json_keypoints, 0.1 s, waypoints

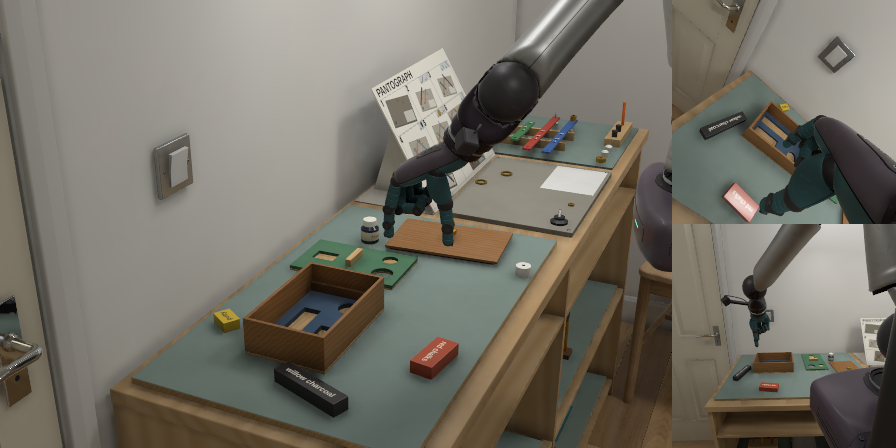R 463 279 248, 0 0 -100, 99 -12 0, 48, tips 15 4 126, 15 90 127, 6 43 73, -10 40 65, -21 39 59. Base. Camera 266 1433 768, 24 -88 -40, -97 -26 -2
{"arm": {"points": [463.2, 278.9, 367.9, 429.0, 282.5, 248.0, 496.3, 274.6, 247.8], "thumb": [15.3, 3.7, 126.4], "index": [15.4, 89.6, 127.3], "middle": [6.2, 43.4, 72.7], "ring": [-9.7, 40.1, 64.9], "little": [-21.1, 39.1, 58.9]}, "base": [0.0, 0.0, 0.000]}

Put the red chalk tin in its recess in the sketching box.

{"arm": {"points": [455.2, 270.3, 307.0, 420.7, 276.5, 187.1, 489.3, 263.3, 187.0], "thumb": [15.3, 5.4, 124.4], "index": [15.4, 92.2, 125.3], "middle": [6.2, 43.4, 74.6], "ring": [-9.7, 39.9, 66.1], "little": [-21.4, 39.1, 59.6]}, "base": [-0.5, -0.4, 0.000]}
